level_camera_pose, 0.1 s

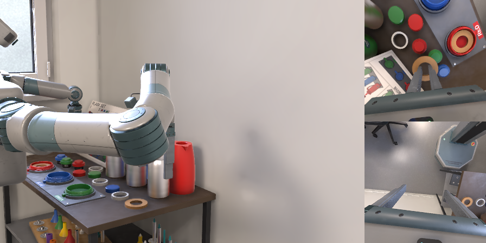R -71 367 1212, 0 100 -1, -58 0 82, 128. L -505 533 2095, 0 100 1, -97 0 -22, 21. Base. Camera 626, 0 19 98, 100 -2 0
R482592553500600499442500582128 L374633774500600501403500478021 B500500500

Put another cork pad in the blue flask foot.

R482592553500600500442500582128 L373633758500600500402500479024
